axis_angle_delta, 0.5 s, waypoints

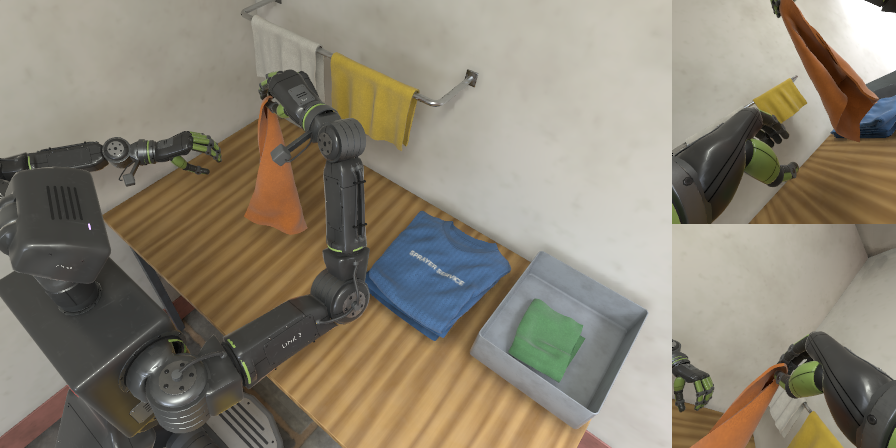R 495 29 1389, 19 76 -62, 11 61 78, 0, tips 19 44 122, 21 60 126, 4 56 124, -12 54 121, -27 55 109. L 462 265 1104, 56 -45 -69, -55 42 -72, 39, tips 15 -20 124, 21 -74 125, 4 -74 125, -12 -74 122, -28 -76 109. Base. Camera 4 -577 1924, 48 43 -76, 66 -75 0

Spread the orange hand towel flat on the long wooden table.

right position: 0.0 0.8 0.2; rotation: -0.07 0.04 1.00 11.6; thumb: -0.1 1.2 -0.5; index: -0.1 -1.1 -0.4; middle: 0.0 -0.2 -0.1; ring: 0.0 0.0 0.0; little: -0.1 0.1 0.0
left position: 0.0 0.1 0.0; gripper: 4.0; thumb: 0.0 0.0 0.0; index: 0.0 0.1 0.0; middle: 0.0 0.0 0.0; ring: 0.0 0.1 0.0; little: 0.0 0.0 0.0
base: 0.0 0.0 0.0
